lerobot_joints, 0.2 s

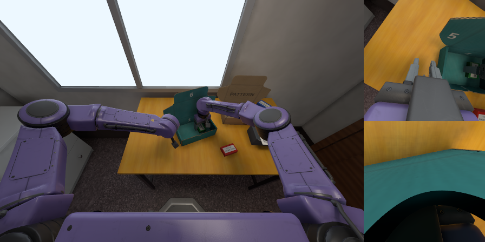R joints 90 13 55 57 -49 -72 37, 606 -126 779, 0 -1 -100, 37 -93 0, 64. L joints 99 29 66 115 -93 -97 144, 502 98 899, 50 20 -84, 37 -93 0, 29. Torso joints 746. Base. Head 0 52. Camera 126 0 1455, 62 0 -79, 0 -100 0
{"right_j1.pos": 89.7, "right_j2.pos": 13.2, "right_j3.pos": 54.6, "right_j4.pos": 57.2, "right_j5.pos": -49.5, "right_j6.pos": -71.7, "right_j7.pos": 36.9, "right_grip.pos": 68, "left_j1.pos": 99.4, "left_j2.pos": 29.2, "left_j3.pos": 66.3, "left_j4.pos": 114.7, "left_j5.pos": -92.6, "left_j6.pos": -96.9, "left_j7.pos": 143.6, "left_grip.pos": 31, "t1.pos": 746.4, "forward.pos": 0.0, "left.pos": 0.0, "turn_left.pos": 0.0, "pan.pos": 0.1, "tilt.pos": 51.9}

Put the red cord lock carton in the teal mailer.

{"right_j1.pos": 96.4, "right_j2.pos": 16.5, "right_j3.pos": 54.6, "right_j4.pos": 64.2, "right_j5.pos": -46.9, "right_j6.pos": -74.7, "right_j7.pos": 38.9, "right_grip.pos": 71, "left_j1.pos": 99.5, "left_j2.pos": 29.2, "left_j3.pos": 66.3, "left_j4.pos": 114.8, "left_j5.pos": -92.6, "left_j6.pos": -97.0, "left_j7.pos": 143.8, "left_grip.pos": 31, "t1.pos": 746.5, "forward.pos": 0.0, "left.pos": 0.0, "turn_left.pos": 0.0, "pan.pos": 0.1, "tilt.pos": 51.9}
